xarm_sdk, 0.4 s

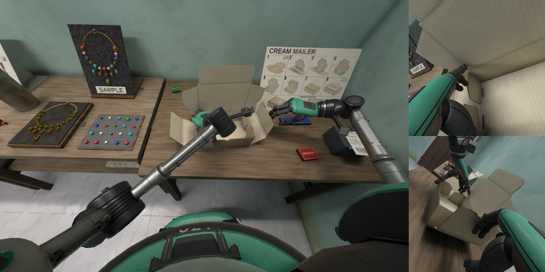R 474 -368 94, 26 44 -86, 29 81 50, 43, tips 15 18 124, 24 76 125, 6 76 125, -10 40 66, -22 39 59. L 464 -64 70, 7 1 -100, -95 -31 -7, 96, tips 19 21 119, 27 -145 96, 5 -119 118, -12 -114 117, -28 -112 97. Base. Head -7 49. Camera 119 -9 525, 57 -8 -82, -12 -99 1
right.set_servo_cartesian([473.5, -368.4, 93.6, 149.6, 4.8, 157.5])
right.set_gripper_position(380)
right.move_thumb(15.1, 17.8, 124.1)
right.move_index(23.5, 75.7, 125.2)
right.move_middle(6.0, 75.7, 124.9)
right.move_ring(-9.6, 40.4, 65.5)
right.move_little(-21.6, 39.0, 59.2)
left.set_servo_cartesian([464.5, -64.2, 70.2, -176.0, -0.8, -71.8])
left.set_gripper_position(850)
left.move_thumb(19.2, 21.2, 119.4)
left.move_index(26.6, -144.6, 95.9)
left.move_middle(5.0, -118.5, 118.0)
left.move_ring(-12.3, -114.5, 117.2)
left.move_little(-28.4, -112.0, 96.9)
base.move(0.0, 0.0, 0.0)
head.move(-6.7, 48.7)

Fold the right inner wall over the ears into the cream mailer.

right.set_servo_cartesian([478.1, -350.6, 93.3, 147.5, 4.8, 160.1])
right.set_gripper_position(391)
right.move_thumb(14.9, 17.2, 124.4)
right.move_index(23.5, 76.7, 125.2)
right.move_middle(6.0, 76.7, 125.4)
right.move_ring(-9.6, 40.4, 66.5)
right.move_little(-20.5, 38.9, 59.8)
left.set_servo_cartesian([463.5, -63.5, 59.1, -178.6, -0.5, -71.5])
left.move_thumb(21.8, 18.2, 120.7)
left.move_index(27.2, -147.4, 91.6)
left.move_middle(4.0, -104.4, 122.6)
left.move_ring(-12.3, -114.4, 117.6)
left.move_little(-28.0, -111.3, 97.1)
head.move(-6.8, 48.6)
